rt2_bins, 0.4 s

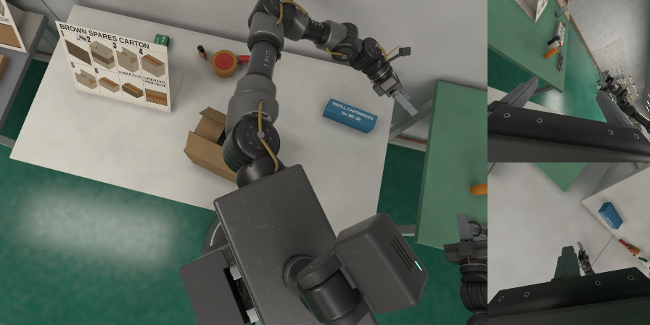R 575 -108 349, 47 84 -29, -67 12 -73, 0. L 604 257 357, 42 -85 -32, -50 -51 70, 110. Base. Camera -12 103 1271, 8 20 -98, 92 -40 0

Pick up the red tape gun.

0 128 128 128 128 128 128 255 133 155 135 76 99 126 93 128 128 128
